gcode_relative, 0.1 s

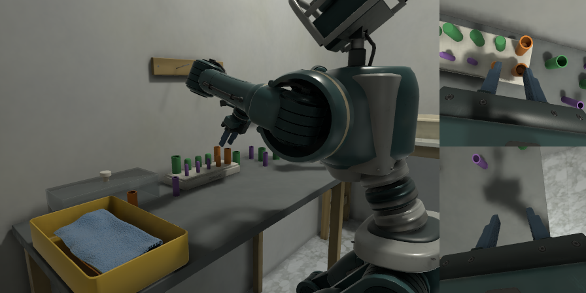R 352 -370 183, 24 0 -97, 1 -100 0, 47. L 536 -94 132, 57 0 -82, 1 -100 1, 39. Base. Camera -237 741 345, 68 -70 -20, -72 -69 -2

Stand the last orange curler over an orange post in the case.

T2 G91 G1 X-1.8 Y10.5 Z1.1
